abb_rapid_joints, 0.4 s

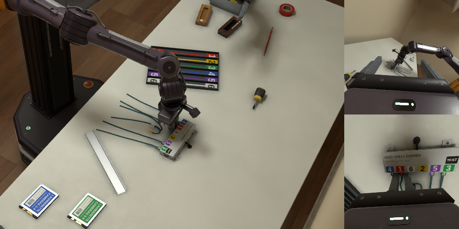R joints 101 6 -130 49 -58 39 -50, 647 -94 817, 0 15 -99, 19 -97 -14, 14. L joints 65 77 -60 96 -18 49 -77, 578 231 1097, 37 -93 -7, -83 -36 42, 110. Torso joints 625. Camera 1349 -1085 2309, -38 52 -76, 76 64 7
T_ROB_R: MoveAbsJ [101.5,5.8,-129.9,49.3,-57.8,38.5,-49.7], vmax, fine, tool0;
T_ROB_R: g_MoveTo 13.9;
T_ROB_L: MoveAbsJ [65.2,77.0,-59.9,96.5,-18.1,49.1,-77.2], vmax, fine, tool0;
T_ROB_L: g_MoveTo 110.0;
Set_torso [625.3];

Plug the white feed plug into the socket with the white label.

T_ROB_R: MoveAbsJ [102.3,6.2,-129.8,50.0,-58.3,38.7,-49.7], vmax, fine, tool0;
